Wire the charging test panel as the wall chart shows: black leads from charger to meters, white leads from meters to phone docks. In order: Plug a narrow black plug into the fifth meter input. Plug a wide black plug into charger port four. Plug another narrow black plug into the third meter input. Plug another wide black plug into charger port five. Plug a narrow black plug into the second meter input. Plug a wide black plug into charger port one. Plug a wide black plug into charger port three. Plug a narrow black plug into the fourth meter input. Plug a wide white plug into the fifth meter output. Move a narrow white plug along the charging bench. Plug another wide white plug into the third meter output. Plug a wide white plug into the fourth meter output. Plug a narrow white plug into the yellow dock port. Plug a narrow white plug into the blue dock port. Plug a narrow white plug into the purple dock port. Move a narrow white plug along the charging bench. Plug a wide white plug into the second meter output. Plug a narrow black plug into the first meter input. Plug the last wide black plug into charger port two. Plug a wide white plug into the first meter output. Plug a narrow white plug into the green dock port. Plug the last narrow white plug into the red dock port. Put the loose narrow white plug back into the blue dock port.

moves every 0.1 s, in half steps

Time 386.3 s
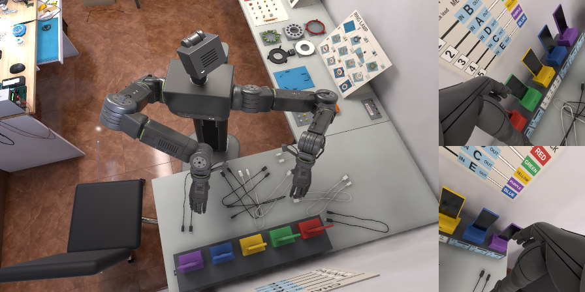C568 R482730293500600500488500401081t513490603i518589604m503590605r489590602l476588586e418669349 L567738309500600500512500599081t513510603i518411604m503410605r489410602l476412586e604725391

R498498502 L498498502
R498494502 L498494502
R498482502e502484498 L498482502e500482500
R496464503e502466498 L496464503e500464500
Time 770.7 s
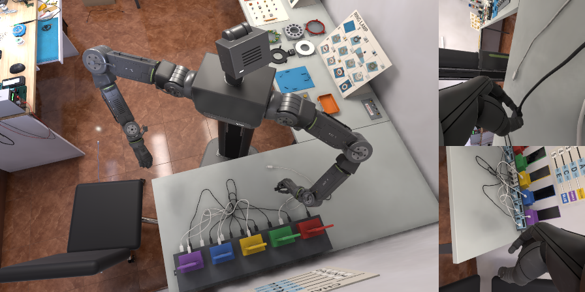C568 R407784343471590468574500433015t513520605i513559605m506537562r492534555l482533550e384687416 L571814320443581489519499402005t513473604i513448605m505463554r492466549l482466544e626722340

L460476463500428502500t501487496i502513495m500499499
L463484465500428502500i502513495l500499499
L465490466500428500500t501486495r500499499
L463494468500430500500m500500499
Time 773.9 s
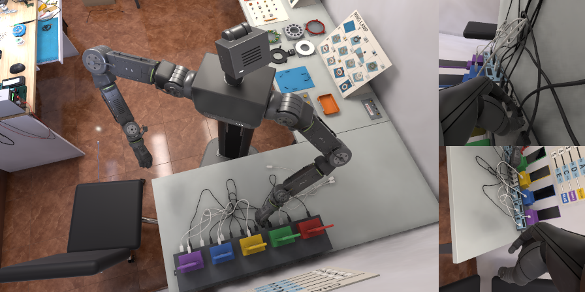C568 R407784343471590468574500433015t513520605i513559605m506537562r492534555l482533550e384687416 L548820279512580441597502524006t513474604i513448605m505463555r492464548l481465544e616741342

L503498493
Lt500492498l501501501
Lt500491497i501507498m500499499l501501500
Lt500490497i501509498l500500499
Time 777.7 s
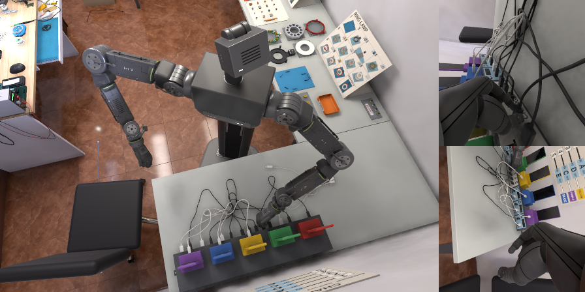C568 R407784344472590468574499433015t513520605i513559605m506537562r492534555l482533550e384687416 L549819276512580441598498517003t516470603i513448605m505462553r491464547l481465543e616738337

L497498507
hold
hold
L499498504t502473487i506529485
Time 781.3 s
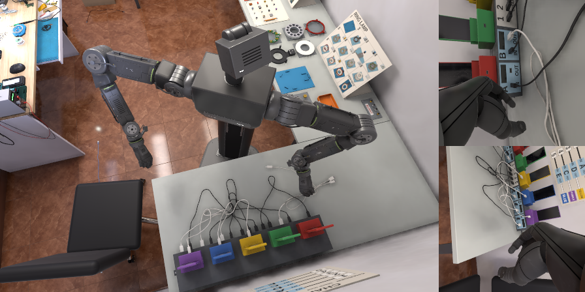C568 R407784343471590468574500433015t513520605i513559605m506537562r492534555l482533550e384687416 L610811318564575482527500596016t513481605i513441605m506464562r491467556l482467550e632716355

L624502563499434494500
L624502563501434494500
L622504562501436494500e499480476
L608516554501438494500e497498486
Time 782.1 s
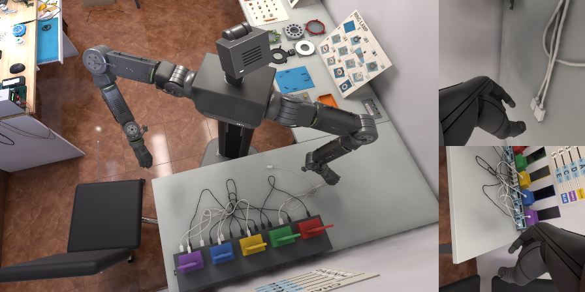C568 R407784343471590468574500433015t513520605i513559605m506537562r492534555l482533550e384687416 L643818335565571528460500592016t513481605i513441605m506464562r491467556l482467550e632716356

L502522502500488498500
hold
hold
hold
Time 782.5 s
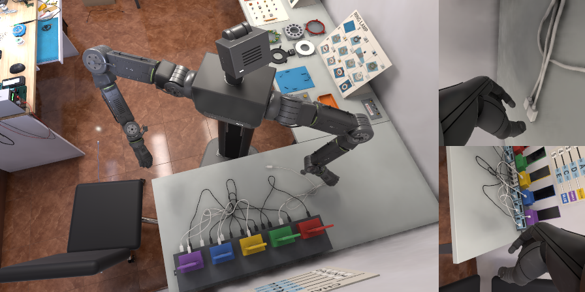C568 R407784343471590468574500433015t513520605i513559605m506537562r492534555l482533550e384687416 L643820335564570531455500590016t513481605i513441605m506464562r491467556l482467550e631720358

L483502505500500502500
L467504508
L463510509
L473516505
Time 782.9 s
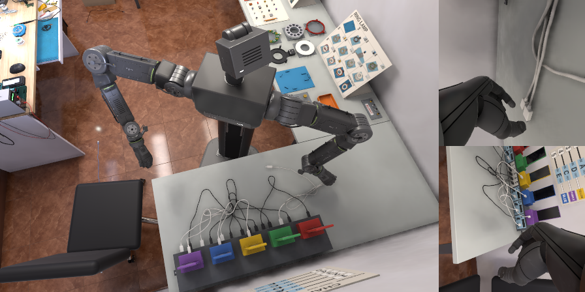C568 R407784343471590468574500433015t513520605i513559605m506537562r492534555l482533550e384687416 L639821336563571532455500590016t513481605i513441605m506464562r491467556l482467550e631722359

L486522503
L496526501
L500526502
L502524500
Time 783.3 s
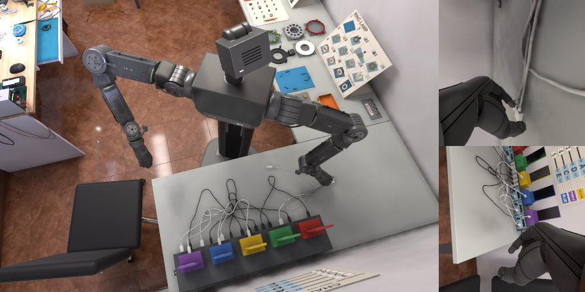C568 R407784343471590468574500433015t513520605i513559605m506537562r492534555l482533550e384687416 L638825336563570532455500590016t513481605i513441605m506464562r491467556l482467550e629726362

L504518497
L504510491
L508502486
L508500486
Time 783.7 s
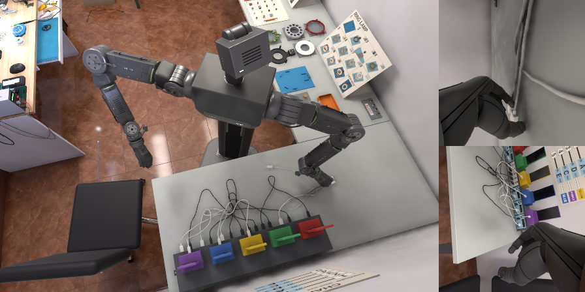C568 R407784343471590468574500433015t513520605i513559605m506537562r492534555l482533550e384687416 L638827335563571532455500590016t512481605i513441605m506464562r491467556l482467550e628729363

L511500494
L515500501
L518500507
L518500509t500499499
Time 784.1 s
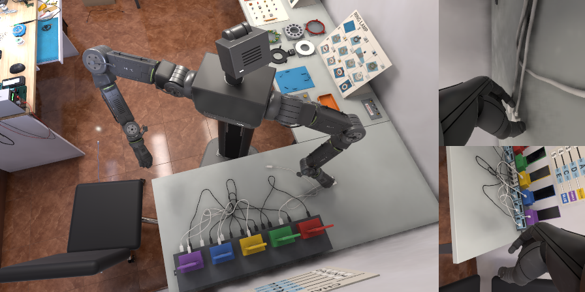C568 R407784343471590468574500433015t513520605i513559605m506537562r492534555l482533550e384687416 L640827334563571532455500590016t512481605i513441605m506464562r491467556l482467550e628728362

L518500509
L516500509
hold
hold
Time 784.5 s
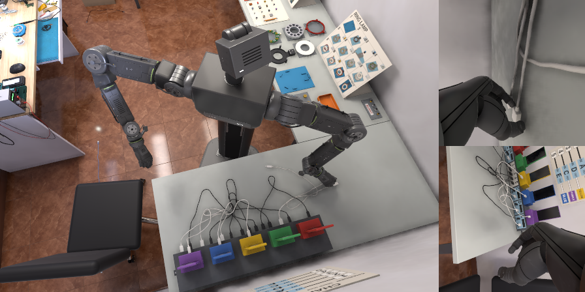C568 R407784343471590468574500433015t513520605i513559605m506537562r492534555l482533550e384687416 L643828336563571532455500590015t513480604i513441605m506464562r491467556l482467550e629727362

hold
hold
L500500500500496500500t500497501i500505500
L500500500500494500500
L500502498500494500500t500496500i500506500
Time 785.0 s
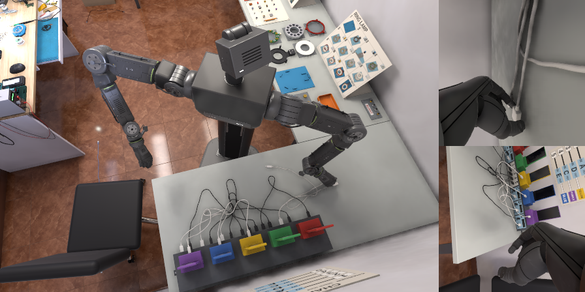C568 R407784343471590468574500433015t513520605i513559605m506537562r492534555l482533550e384687416 L643827336563571533454500589012t512478605i513444606m506464562r491467556l482467550e629727362

Lt500495500i500506500
Lt501494500i501506500
Li501507500
L500502502500500502500t500499500
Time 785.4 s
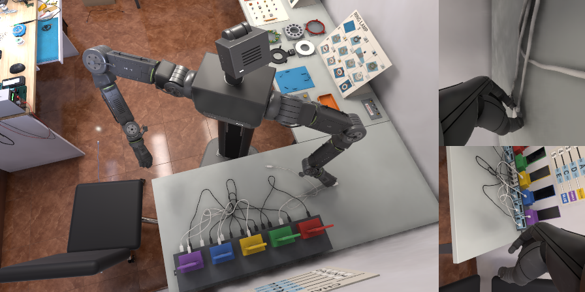C568 R407784343471590468574500433015t513520605i513559605m506537562r492534555l482533550e384687416 L643827336563570533453500588007t512474605i513447607m506464562r491467556l482467550e629727362

Lt501495498i502509497m500500499r500500499
L500502502t501489496i502513495m500500497r500500498l500500498
Lt502484494i503517493r500500497
Li503516494m500500497l501500498
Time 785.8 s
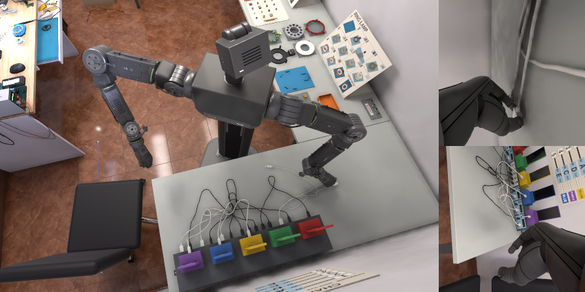C568 R407784343471590468574500433015t513520605i513559605m506537562r492534555l482533550e384687416 L643827336562571533453500588005t513473604i513449606m506463560r492467554l482467548e629727362

Lm500500497r500500498l501499498
Lt501486496r500500498
Lm500500497r500500498l500500498
Le497510527
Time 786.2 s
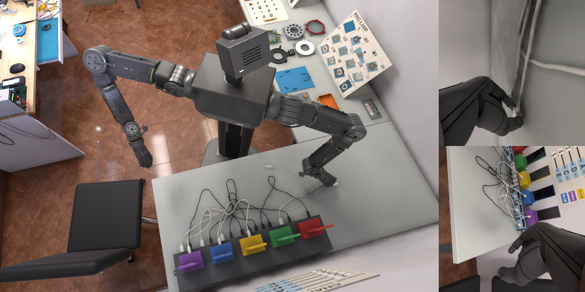C568 R407784343471590468574500433015t513520605i513559605m506537562r492534555l482533550e384687416 L643827336562571533453500588005t513473604i513449606m506463558r492467552l483466547e629727362

Lm500500497r500500498l500500498e491520559
L498502502e482532587
Le472536599
Lm500499498r500499498l500499498e461544603
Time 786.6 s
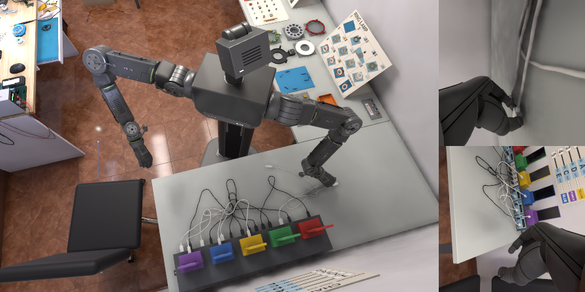C568 R407784343471590468574500433015t513520605i513559605m506537562r492534555l482533550e384687416 L643827335562571534453500588005t512473604i513449606m506463554r492467550l482467545e627731374

Le449548604
Le438554600
Le425558594
L502502502r500499499l500499500e413562584
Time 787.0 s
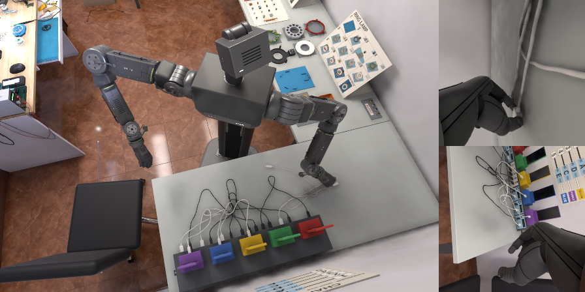C568 R407784343471590468574500433015t513520605i513559605m506537562r492534555l482533550e384687416 L643827335562571534452499588005t512473604i513449606m506462553r492466548l482466543e617739390

Le402566574
Le393566560
Le387566547
L503502504e384562531
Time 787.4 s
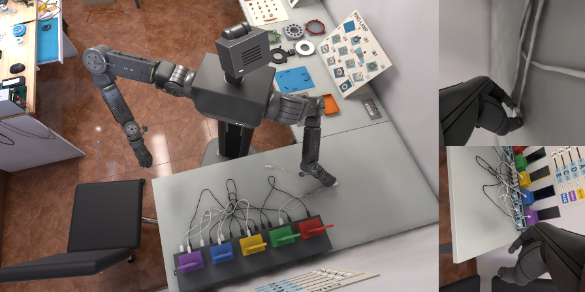C568 R407784343471590468574500433015t513520605i513559605m506537562r492534555l482533550e384687416 L643827335562571534453499588005t512473605i513449606m506462553r492465547l482465543e600750401

L500484502t502485495r500499499e421538524
L496460501e464506523
L486434492500512498500t503486495i502514495e505474534
L477422488500526498500t502491497i501510497
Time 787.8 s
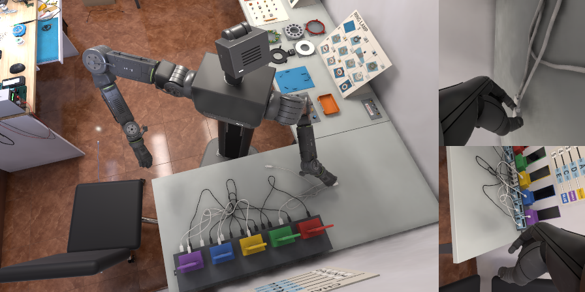C568 R407784343471590468574500433015t513520605i513559605m506537562r492534555l482533550e384687416 L642823335562571534453499588005t512473604i514449606m506462553r492464547l482465543e591753406

L461418479500544500500
L446418472500556500500t502489497i501511496
L434426464500564500500t502487496i502513495
L427442461500568500500t502486496i502514495
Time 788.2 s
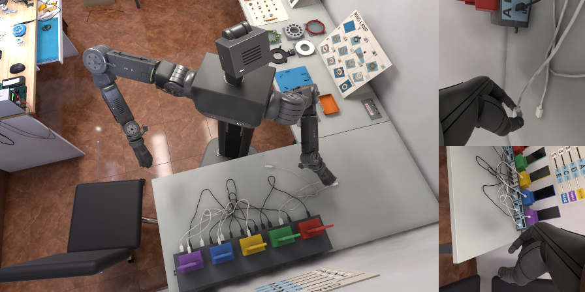C568 R407784343471590468574500433015t513520605i513559605m506537562r492534555l482533550e384687416 L634808330569571514481500598006t513474604i513449606m506462553r492464547l482465543e597742414

L432460462500570500500t501484495i502515495e529446523
L436476466500570500500e527452515
L441486469500570500500
L441494467500570502500t502485495e536462495
